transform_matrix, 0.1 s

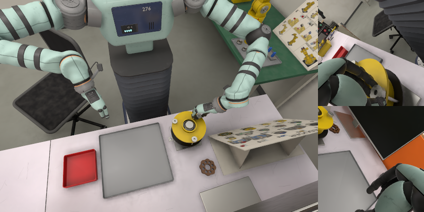R 380 -198 245, 0 0 -100, 94 35 0, 20, tips 13 17 104, 13 62 106, 6 37 62. L 430 195 136, 1 0 -100, 21 98 0, 15, tips 15 -26 104, 17 -57 105, 3 -50 105. Base. Camera 732 -68 832, -49 12 -86, 23 97 1
right matrix: -0.348 0.937 0.004 0.380 0.937 0.348 -0.003 -0.198 -0.004 0.003 -1.000 0.245; gripper: 0.020; thumb: 0.013 0.017 0.104; index: 0.013 0.062 0.106; middle: 0.006 0.037 0.062
left matrix: -0.978 0.211 0.005 0.430 0.211 0.978 0.001 0.195 -0.005 0.002 -1.000 0.136; gripper: 0.015; thumb: 0.015 -0.026 0.104; index: 0.017 -0.057 0.105; middle: 0.003 -0.050 0.105
base: 0.000 0.000 0.000

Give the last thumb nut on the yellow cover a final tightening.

right matrix: -0.348 0.937 0.005 0.380 0.937 0.348 -0.002 -0.199 -0.003 0.004 -1.000 0.245
left matrix: -0.920 0.391 -0.001 0.426 0.391 0.920 -0.006 0.193 -0.002 -0.006 -1.000 0.138; gripper: 0.001; thumb: 0.008 -0.046 0.096; index: 0.017 -0.039 0.099; middle: 0.004 -0.046 0.103
base: 0.000 0.000 0.001
